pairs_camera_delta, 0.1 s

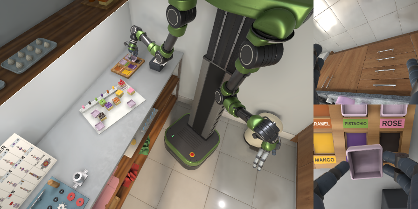R -211 -417 1555, -8 51 85, 44 -75 49, 50, tips 0 -34 145, 12 33 147, -12 33 146. L 557 281 896, 11 87 48, 84 -34 42, 126, tips 0 75 145, 12 -74 147, -12 -74 147. Base. Camera 1119, -3 -59 -81

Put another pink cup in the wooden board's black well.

R: position x=+10 y=-28 z=+51 rotation rx=-2.2 ry=+4.7 rz=+1.8 grip=-15 thumb thumb_x=+0 thumb_y=+5 thumb_z=-1 index index_x=+0 index_y=-3 index_z=+0 middle middle_x=+0 middle_y=-5 middle_z=-1 | L: position x=+0 y=+0 z=+0 | base forward=+0 left=+0 turn_left=+0.0
